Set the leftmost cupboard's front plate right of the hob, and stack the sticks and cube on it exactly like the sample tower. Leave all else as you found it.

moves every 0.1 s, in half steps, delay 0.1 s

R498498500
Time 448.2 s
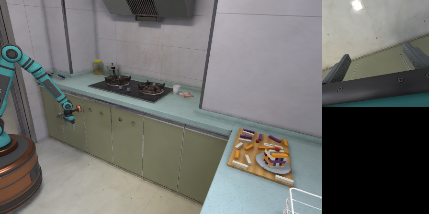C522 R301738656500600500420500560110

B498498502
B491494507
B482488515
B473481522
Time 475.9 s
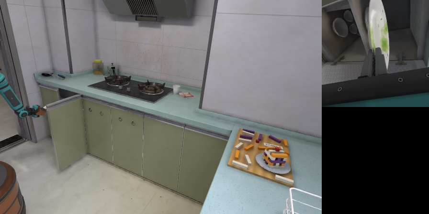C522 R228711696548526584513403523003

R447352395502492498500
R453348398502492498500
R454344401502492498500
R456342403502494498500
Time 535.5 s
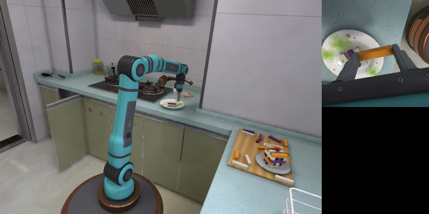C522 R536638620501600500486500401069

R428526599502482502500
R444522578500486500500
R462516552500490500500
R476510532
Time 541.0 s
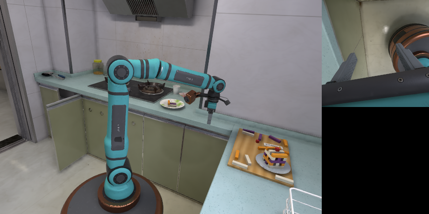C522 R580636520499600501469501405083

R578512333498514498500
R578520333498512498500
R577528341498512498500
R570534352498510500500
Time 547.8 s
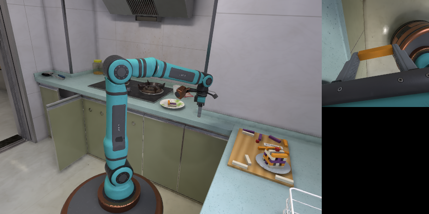C522 R564636551501600499477499403069

R435498665502488502500
R436498668502488500500
R438498668502488500500
R440498668504488501500
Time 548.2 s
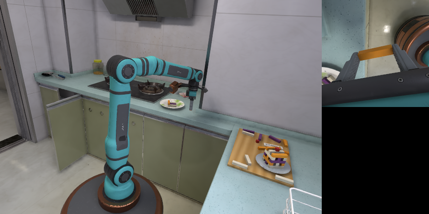C522 R555636577500600499483499402069

R444502669504486501500
R446506669502486500500
R448514670502488500500
R449520666502488500500
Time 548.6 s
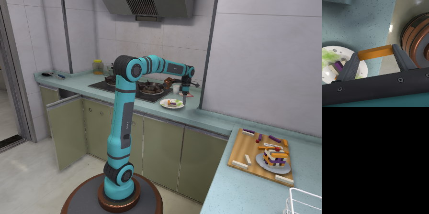C522 R547636600500600499489499401069

R454526656502490500500
R459528641502490500500
R467526618502492500500
R476522593502492500500
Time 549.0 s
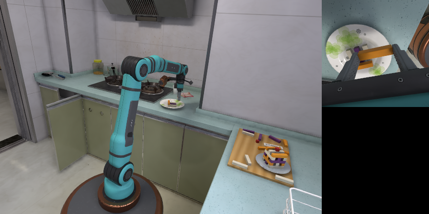C522 R539640627500600499495499400069

R483514562
R491508537
R495504517
R497500508
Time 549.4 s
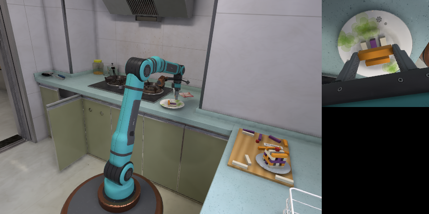C522 R537643638500600500498500400069

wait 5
R500498498
hold
hold
R500508498
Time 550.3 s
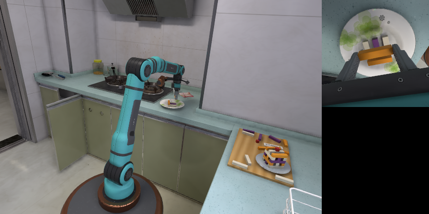C522 R537643639500600500498500400069

R500520498
R500538498
R500550500
R498552500
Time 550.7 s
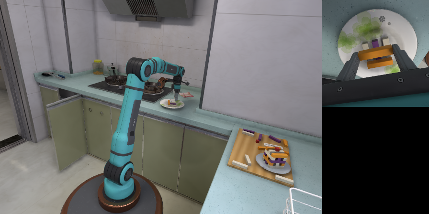C522 R537648639500600500498500400069

R498544498
R498530498
R498518498
hold
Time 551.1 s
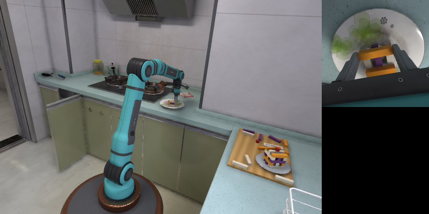C522 R537654638500600500498500400069

hold
hold
R498500498500500500514
hold
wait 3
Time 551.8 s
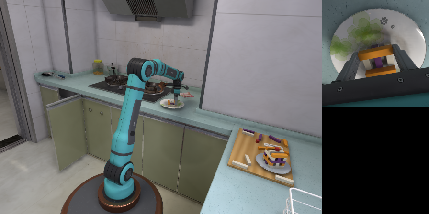C522 R537655638500600500498500400083

R500496500
R500494500
R500486500
R498474498
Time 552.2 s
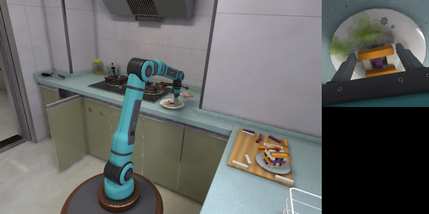C522 R537655639500600500498500400083

R502452488500502500500
R507434473500508500500
R519426438500518500500
R531428402500530500500
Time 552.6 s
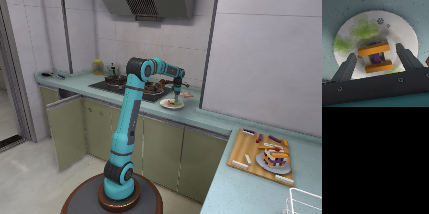C522 R538648636500600500496500400083

R543438367500540500500
R551446347500548500500
R555460337500552500500
R556470331500554500500
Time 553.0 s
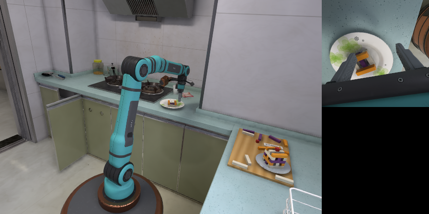C522 R546638613500600500471500404083

R556480329498554500500
R557488327498554500500
R557494325498554500500
R557496325498554498500
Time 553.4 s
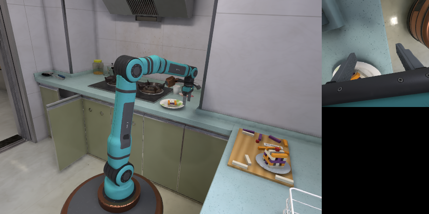C522 R554636587499600500445500417083

R559498326498554498500
R559498326498554498500
R557498325498554500500
R557498325498554500500
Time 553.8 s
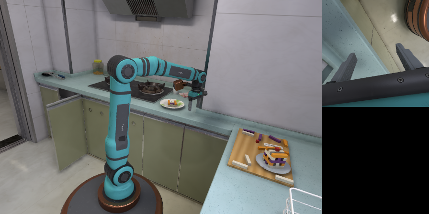C522 R564636559500600501423500437083

R557498325498554500500
R559498326498554500500
R559498326498556498500
R557498325498556498500
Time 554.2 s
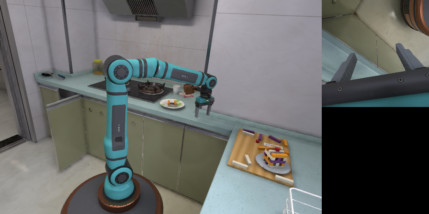C522 R573636532499600501407499462083

R557498325498554498500
R557498325498554500500
R559500326498554500500
R559500326496554499500
